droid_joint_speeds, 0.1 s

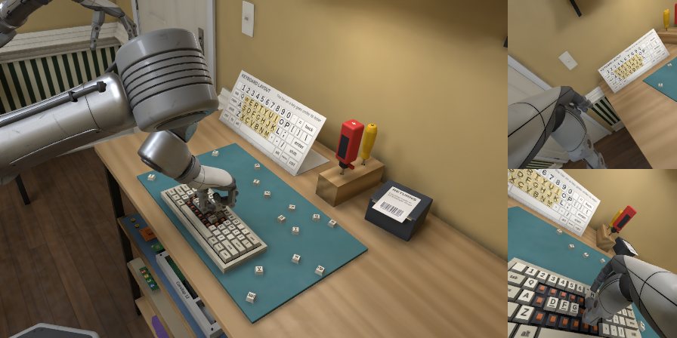R joints 111 60 -122 120 -128 59 -65, 574 -234 47, 6 -2 -100, 96 -29 6, 3, tips 17 37 122, 19 66 124, 7 47 78, -11 44 69. L joints 55 74 -19 130 75 -100 59, 566 322 294, 0 0 -100, -100 0 0, 104, tips 9 10 133, 25 -112 135, 7 -113 135, -11 -113 131. Torso joints 713. Base. Camera 195 -836 675, 51 63 -58, 80 -60 5

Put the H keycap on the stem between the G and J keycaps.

[0.00, 0.14, -0.05, 0.24, -0.29, -0.22, -0.25, 0.98, 0.000, 0.000, 0.000, 0.000, 0.000, 0.000, 0.000, 0.000, 0.000, 0.000, 0.000, 0.000, -0.01, 0.00, 0.00, 0.00, 0.00, 0.01, -0.01, 0.00, 0.000, 0.000, 0.000, 0.000, 0.000, 0.000, 0.000, 0.000, 0.000, 0.000, 0.000, 0.000, 0.000, 0.000, 0.000, 0.00]
